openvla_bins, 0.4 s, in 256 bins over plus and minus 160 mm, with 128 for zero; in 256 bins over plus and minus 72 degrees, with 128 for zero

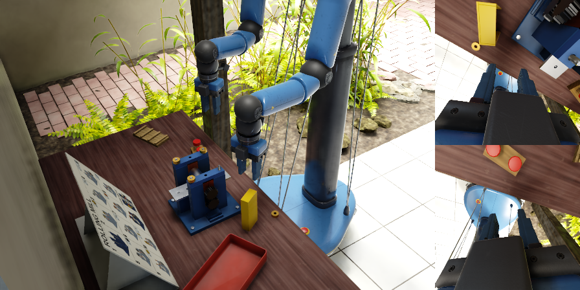R -22 -130 1544, 7 80 60, -85 -26 45, 35. L 95 81 1281, 6 80 60, -80 -32 51, 40. Base. Camera 1778, -7 -80 -60

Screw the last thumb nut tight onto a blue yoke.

128 128 128 128 128 128 94 176 174 127 128 126 126 108 128 128 128
